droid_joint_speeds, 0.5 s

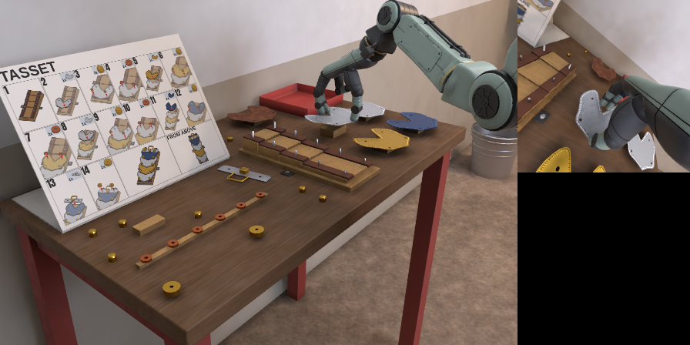R joints 19 23 88 17 -77 -26, 695 -137 868, 0 0 -100, 99 14 0, 67, tips 19 10 149, 30 97 150, 9 96 150, -14 50 68. Torso joints 660. Base. Camera -92 782 1277, 69 -58 -43, -65 -76 -1

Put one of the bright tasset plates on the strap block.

[-0.21, -0.43, 0.69, -0.13, -0.20, 0.25, 0.54, 0.000, 0.000, 0.000, 0.000, 0.000, 0.000, 0.000, 0.000, 0.000, 0.000, 0.000, 0.000, 0.000, 0.000, 0.000, 0.000]
